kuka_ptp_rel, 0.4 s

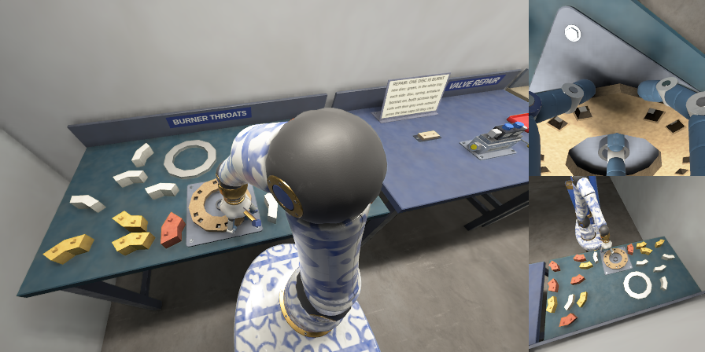R joints -64 8 -37 137 12 34 -75, 332 155 37, 4 5 -100, -5 100 4, 50, tips 0 -31 145, 25 16 145, -35 19 147. Torso joints 485. Base. Camera 14 134 654, 61 -14 -78, -22 -98 0

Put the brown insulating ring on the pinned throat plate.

PTP_REL {A1 1.67, A2 2.20, A3 1.36, A4 0.81, A5 3.18, A6 -2.56, A7 -3.38}
GRIP(35.2)
SET_thumb({thumb_x 0.0, thumb_y -2.6, thumb_z 1.7})
SET_index({index_x 3.7, index_y 1.0, index_z 2.1})
SET_middle({middle_x -3.8, middle_y 2.2, middle_z 3.5})
